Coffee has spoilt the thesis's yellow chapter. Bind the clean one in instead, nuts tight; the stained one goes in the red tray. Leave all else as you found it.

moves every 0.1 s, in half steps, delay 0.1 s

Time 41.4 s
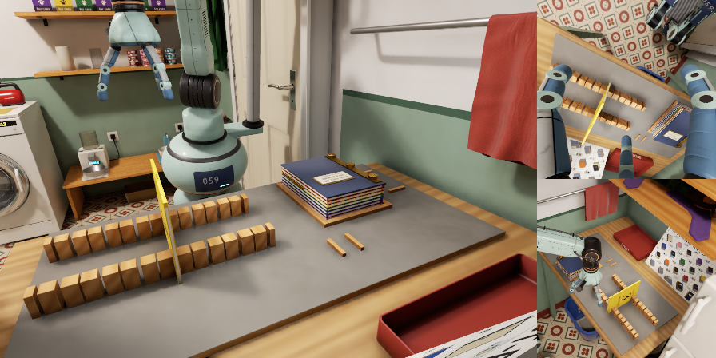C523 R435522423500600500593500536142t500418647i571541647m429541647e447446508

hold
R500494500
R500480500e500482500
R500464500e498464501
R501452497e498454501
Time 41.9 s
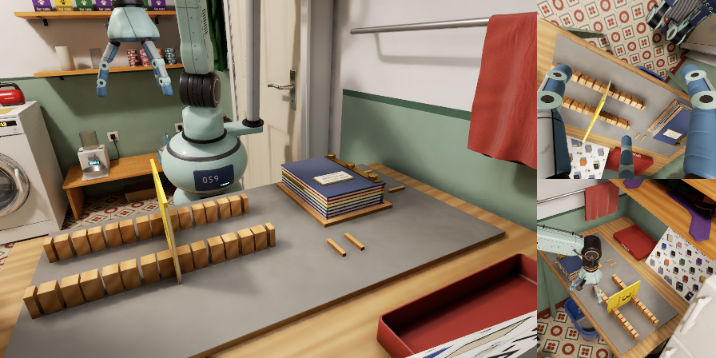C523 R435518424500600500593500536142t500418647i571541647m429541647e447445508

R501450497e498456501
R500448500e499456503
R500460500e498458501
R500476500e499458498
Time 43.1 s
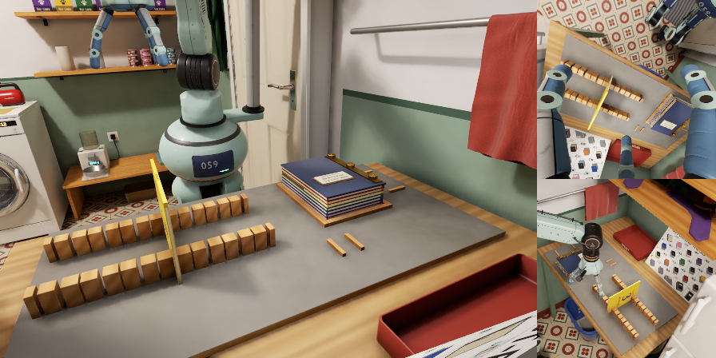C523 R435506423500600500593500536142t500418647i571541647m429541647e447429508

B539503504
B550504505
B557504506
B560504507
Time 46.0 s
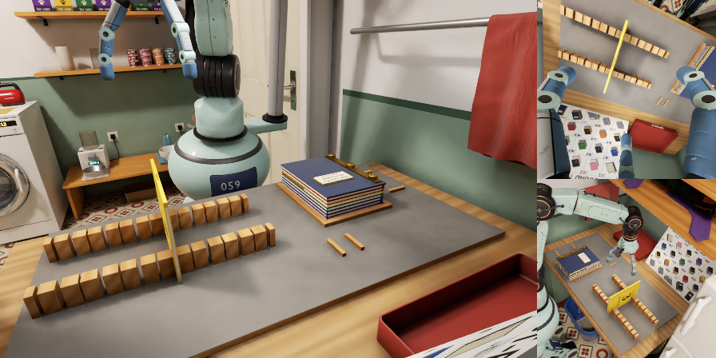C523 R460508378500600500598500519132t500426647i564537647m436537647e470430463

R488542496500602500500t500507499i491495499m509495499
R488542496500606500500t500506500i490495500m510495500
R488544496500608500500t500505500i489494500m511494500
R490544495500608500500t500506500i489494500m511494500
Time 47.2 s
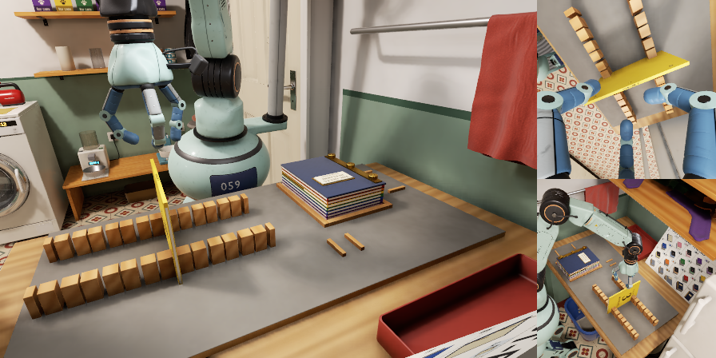C523 R453537375501600501440501420054t500457644i526515633m474515633e467433451

R492530497499576503500t500512490i496497500m504497500
R496520500500552500500t500510493
R497510499500526500500t500508497
Rt500506499
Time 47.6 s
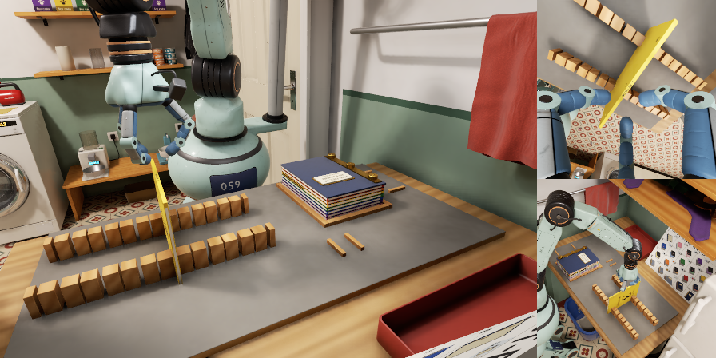C523 R451543375500600500409500459037t500471633i522512633m478512633e467435447

R500500500t500496502i496498498m504498498
R500500500500500500500t500501499i488494493m512494493
R500502500t500502499i500501500m500501500
R501514497i503502502m497502502
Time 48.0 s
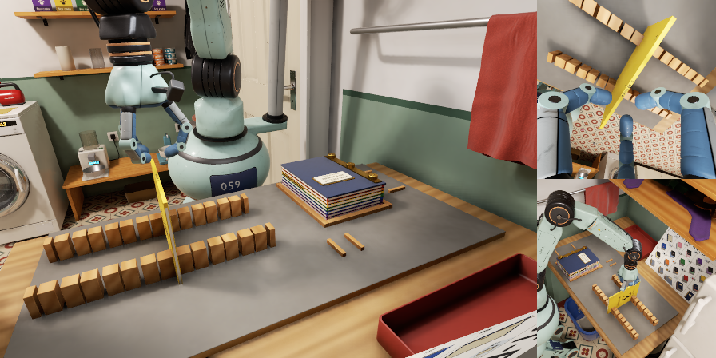C523 R451543375500600500408500460026t500472633i515509629m485509629e467435447

R500526494
R500534494t500501500
R500538494
R501538497
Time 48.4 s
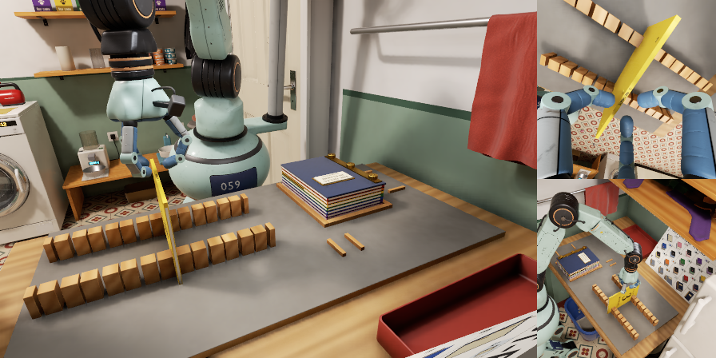C523 R451549374500600501408500460032t500476632i520512633m480512633e466436444

R500534500
R500532500
R500526500
R500516500
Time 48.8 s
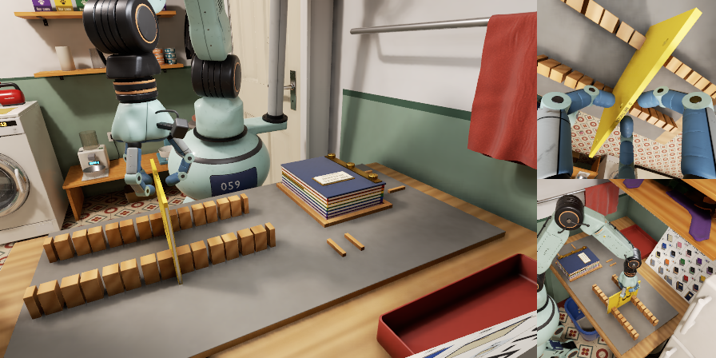C523 R451556373500600500408500460032t500476632i520512633m480512633e465439439

hold
hold
Rt500506500i496497500m504497500
hold
Ri495497500m505497500
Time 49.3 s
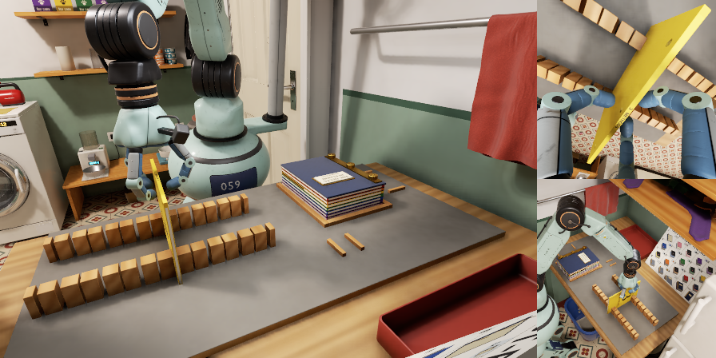C523 R451558373500600500408500460030t500477632i520512633m480512633e465439438

Rt500504500i495497500m505497500
Ri495498500m505498500
Rt500503500i495497500m505497500
Rt500504500i495497500m505497500
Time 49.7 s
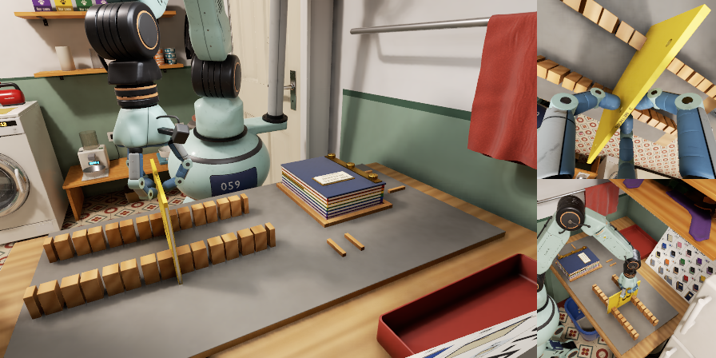C523 R451558373500600500408500460017t500483633i514508633m486508633e465439438

Rt500504500i495497500m505497500
Rt500504500i495497500m505497500
Rt500499499i495497499m501500499
Rt500499499i495497499
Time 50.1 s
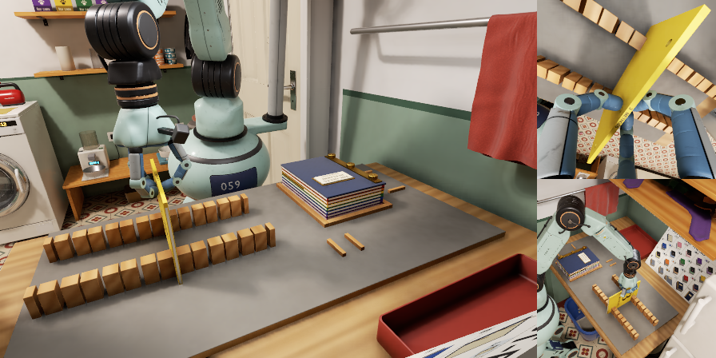C523 R451558373500600500408500460007t500486633i509506634m491506634e465439438

Rt500505497i495496495m506496495
Rt500513492i487492487m514491488
Rt500518487i481488478m521487480
Rt500518486i480487477m521487479
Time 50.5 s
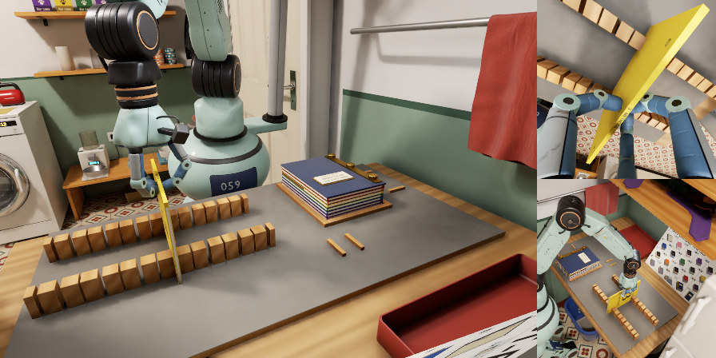C523 R451558373500600500408500460003t500487632i506505632m493505631e465439438

Ri480487478
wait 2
R500480500
R500462500
R500452500
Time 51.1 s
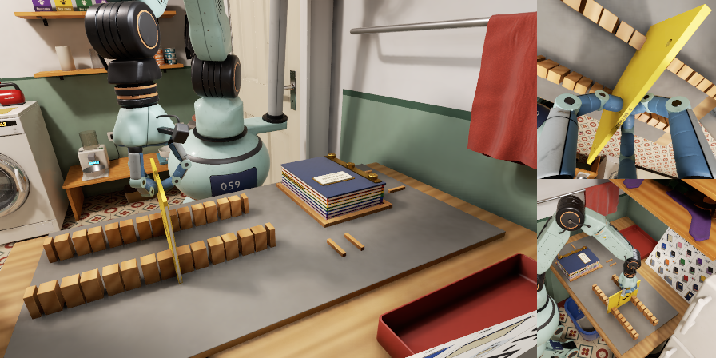C523 R451556373500600500408500460002t500487632i505505632m494505631e465439439

R500448500498500501500
R495458498498500505500
R487468494494500513500
R479482491492500523500
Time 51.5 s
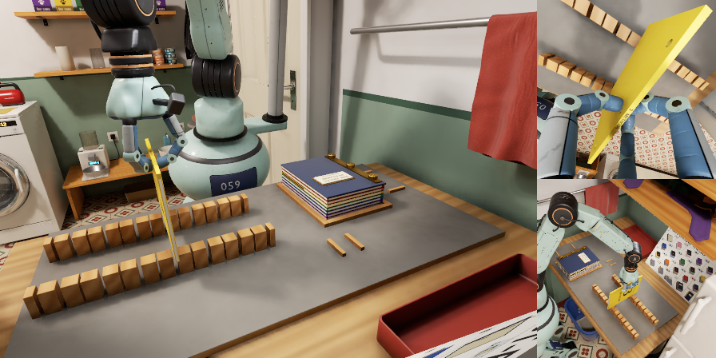C523 R450546373498600499408498460002t500488632i505505632m494505631e466436445

R471490488488500529500
R470500488486500531500
R471506488485500534500
R471510488485500534500
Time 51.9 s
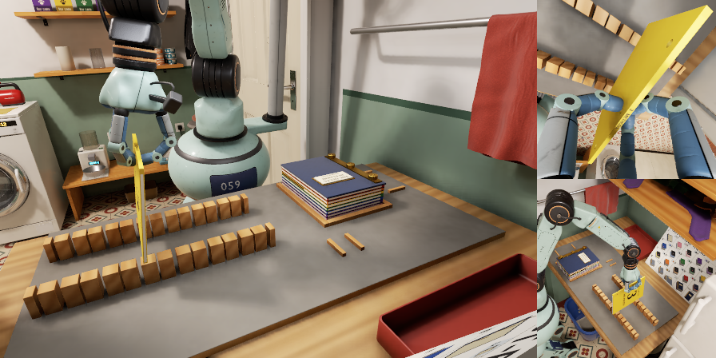C523 R444544371479597491411477461002t500488632i505505632m494505631e468435447

R471514488485500532500
R470520488485500534500
R470524488485500534500
R471526488485500532500
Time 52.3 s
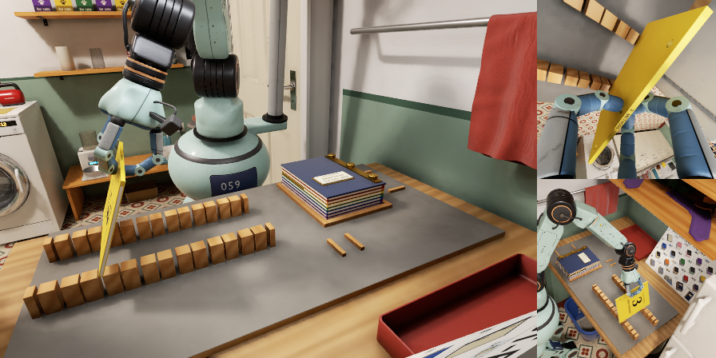C523 R437547368456588481420452465002t500488632i505505632m494505632e470436445

R471528488486500531500
R479522489488500524500
R484518493490500519500
R490516495
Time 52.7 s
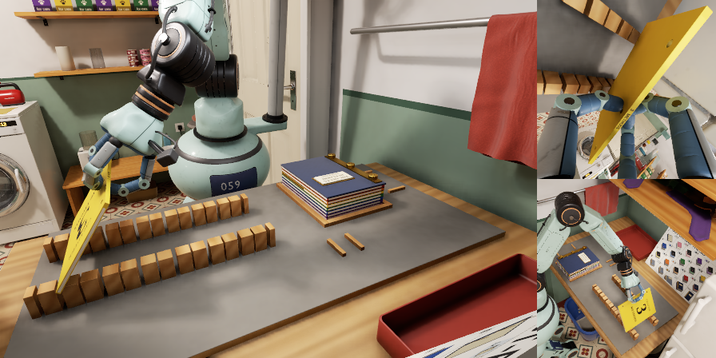C523 R430552365438574474432433470002t500488632i505505632m495505632e471439438

R492516497t500514491i484489485m516489485
R498518501t500505497i494496495m506496495
R506522504t500499500i501500500m499500500
R514532507t500497500i503502500m497502500
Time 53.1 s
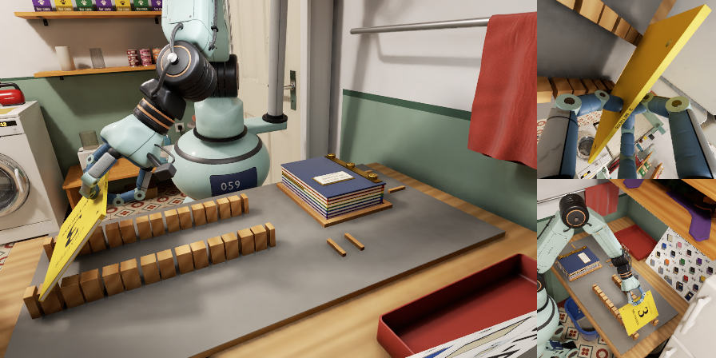C523 R429555364435571472435430472002t500487632i505505632m495505632e472442434

R518540508t500495499i504503500m496503500
R518542508t500486499i514507500m486507500
R516544507500498500500t500484500m487506501
R510544505t500486500
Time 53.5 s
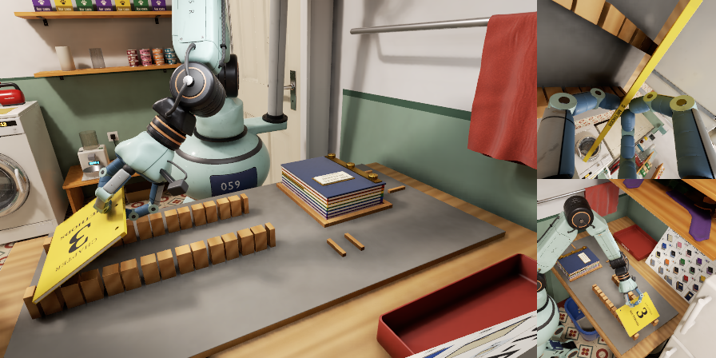C523 R432563365435571472435429472015t500480632i510508632m489508632e473445429

R506542504500500500500t500492500m495502501
R503536503t500497499i502501500
R503530501t500500499
R500526500t500503499i501500500m499500500
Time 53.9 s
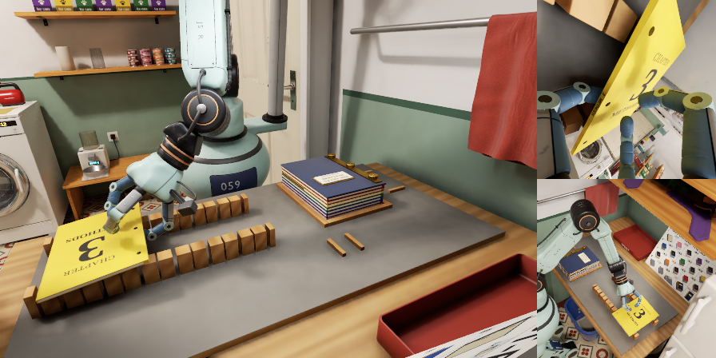C523 R434572366435571472435429472040t500465633i521513632m479513633e475450423

R500522500t500504500
R500512500t500505500
R500504500t500507501
hold
